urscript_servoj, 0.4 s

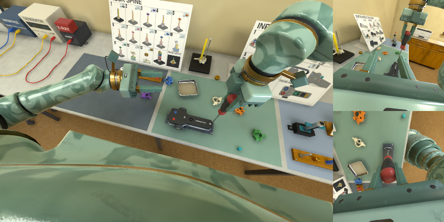R joints 107 38 -101 125 -113 96 -47, 365 -122 1020, -2 3 -100, -97 -25 1, 28. L joints 18 59 -37 121 146 -34 101, 394 114 1013, 27 -96 -7, -96 -27 -2, 50. Torso joints 345. Base. Camera 124 16 1361, 43 11 -90, 25 -97 0
servoj([1.8696, 0.6643, -1.7635, 2.1886, -1.9779, 1.6704, -0.8261]) # right
rq_move(189) # right
servoj([0.3187, 1.0321, -0.6500, 2.1098, 2.5566, -0.5952, 1.7558]) # left
rq_move(139) # left
set_torso([0.345])
set_base([0.000, 0.000, 0.0000])

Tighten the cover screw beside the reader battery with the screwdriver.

servoj([1.9539, 0.6097, -1.8544, 2.1473, -1.8872, 1.6091, -1.7885]) # right
rq_move(255) # right
servoj([0.3179, 1.0324, -0.6493, 2.1098, 2.5574, -0.5957, 1.7552]) # left
